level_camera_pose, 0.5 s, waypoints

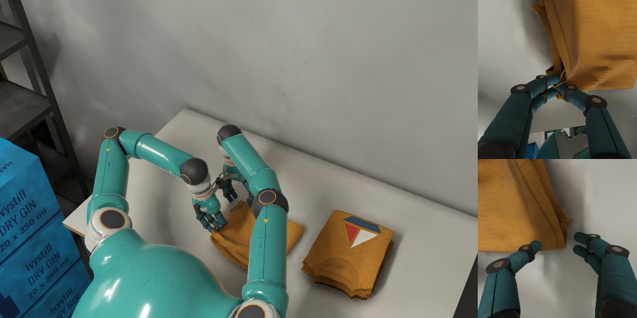R -55 1283 1138, 10 98 -17, -79 18 59, 50, tips 0 -34 145, 12 33 146, -12 33 146. L -130 1255 1009, 16 99 -2, 79 -14 -59, 0, tips 0 7 145, 12 -4 146, -12 -5 146. Camera 1327, -3 70 72, 100 5 0
R486821535510598483421518559050t500500500i500500500m500500500 L468814502516599498579486441000t500500500i500500500m500500500

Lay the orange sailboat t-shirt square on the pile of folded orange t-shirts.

R486824535517597483422524558050t500499499m500501500 L468812502t500472482i500522487m500523487
